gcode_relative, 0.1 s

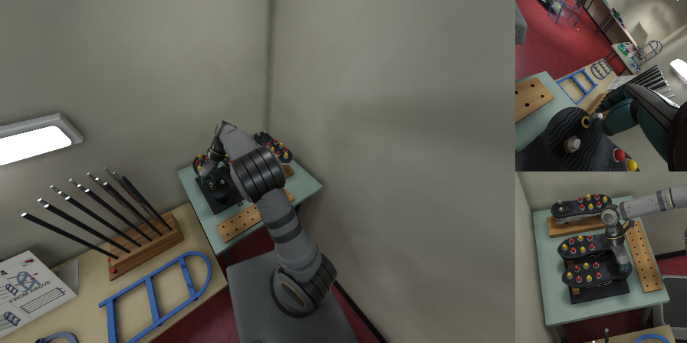R 462 174 954, 0 0 -100, -35 94 0, 5, tips 13 27 104, 13 52 105, 6 37 54. Base. Camera 14 134 1490, 63 -21 -75, -32 -95 0

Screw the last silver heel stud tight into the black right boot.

G91 G1 X0.6 Y-0.6 Z-3.5 A0.0 B0.0 C0.0 S0.0
